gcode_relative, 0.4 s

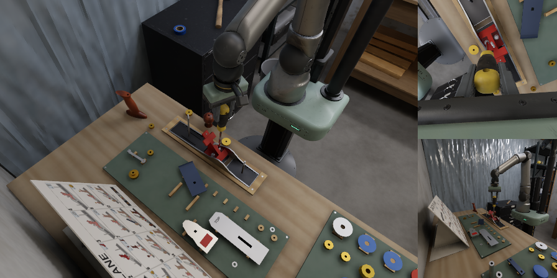R 410 -42 1030, 1 0 -100, 91 -41 1, 31. Base. Camera 846 237 1639, -46 -34 -82, -62 78 3

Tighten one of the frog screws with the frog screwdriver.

G91 G1 X-0.9 Y-0.3 Z-3.2 A0.1 B0.1 C23.8 S21.6
